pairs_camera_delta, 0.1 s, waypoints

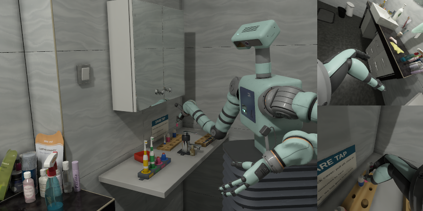R 131 111 2010, -55 74 38, 38 -19 91, 0, tips 12 31 104, 13 49 105, 6 38 53. L 200 205 830, -65 25 72, 48 -60 64, 81, tips 13 10 103, 18 -89 104, 3 -89 105. Base. Camera 1401, -3 -98 -19

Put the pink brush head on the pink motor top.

R: position x=-52 y=-1 z=-52 rotation rx=+0.1 ry=+3.6 rz=+0.3 thumb thumb_x=+1 thumb_y=+10 thumb_z=-3 index index_x=+2 index_y=-9 index_z=-3 middle middle_x=+0 middle_y=+0 middle_z=+0 | L: position x=+0 y=+0 z=+0 rotation rx=-0.7 ry=+0.0 rz=+0.1 | base forward=+0 left=+1 turn_left=+0.1
